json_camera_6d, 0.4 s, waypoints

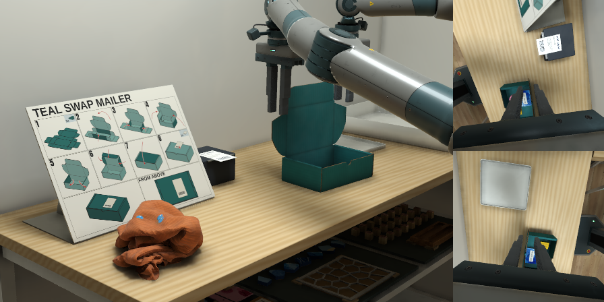R 332 -154 1975, -1 97 26, 67 20 -71, 30. L 132 -109 1797, -1 97 26, -67 -20 71, 30. Base. Camera 554, 1 -97 -26
{"right": {"position": [0.332, -0.154, 1.975], "rotation": [0.741, -0.163, 0.652, 0.672, 0.198, -0.714], "gripper": 0.030}, "left": {"position": [0.132, -0.109, 1.797], "rotation": [-0.742, 0.163, -0.650, -0.670, -0.201, 0.715], "gripper": 0.030}, "base": [0.000, 0.000, 0.000]}

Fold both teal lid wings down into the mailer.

{"right": {"position": [0.336, -0.113, 1.987], "rotation": [0.754, -0.160, 0.637, 0.656, 0.199, -0.728], "gripper": 0.014}, "left": {"position": [0.132, -0.068, 1.812], "rotation": [-0.752, 0.164, -0.638, -0.659, -0.196, 0.726], "gripper": 0.014}, "base": [0.000, 0.000, 0.000]}
